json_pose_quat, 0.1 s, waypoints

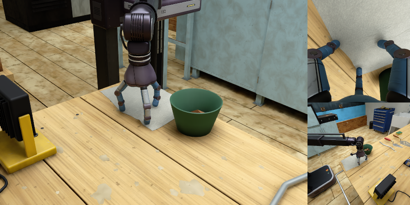R 670 -644 865, 1 2 -100, 83 55 2, 99, tips 0 -57 147, 50 29 147, -49 30 146. Camera 1331 -1199 1369, -64 59 -49, 67 74 1
{"arm": {"position": [0.670, -0.644, 0.865], "rotation": [0.003, -0.472, -0.881, -0.012], "gripper": 0.099, "thumb": [0.000, -0.057, 0.147], "index": [0.050, 0.029, 0.147], "middle": [-0.049, 0.030, 0.146]}}

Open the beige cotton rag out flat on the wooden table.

{"arm": {"position": [0.672, -0.674, 0.865], "rotation": [0.008, -0.498, -0.867, -0.015], "index": [0.049, 0.029, 0.147], "middle": [-0.049, 0.029, 0.147]}}
